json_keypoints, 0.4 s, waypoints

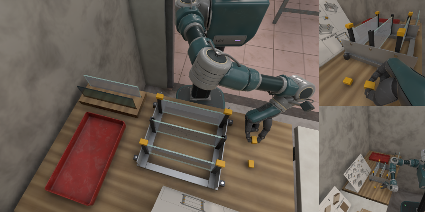R 515 88 50, 64 -2 -77, -4 -100 0, 5, tips 15 33 124, 15 61 125, 7 45 63, -10 43 56, -22 42 51. Camera 766 -203 731, -48 -8 -87, -6 100 -6
{"arm": {"points": [439.2, 90.6, 142.8, 515.9, 100.2, 50.1, 514.9, 75.4, 50.1], "thumb": [14.9, 32.8, 124.0], "index": [15.5, 60.5, 125.2], "middle": [6.9, 44.7, 63.2], "ring": [-10.0, 43.0, 55.7], "little": [-21.7, 41.6, 51.1]}}

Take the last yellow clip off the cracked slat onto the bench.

{"arm": {"points": [438.1, 94.5, 116.7, 514.9, 101.3, 24.1, 514.0, 81.3, 24.1], "thumb": [16.2, 46.5, 119.4], "index": [17.5, 47.7, 120.8], "middle": [6.8, 44.2, 63.8], "ring": [-10.4, 42.4, 55.9], "little": [-21.1, 41.1, 51.4]}}
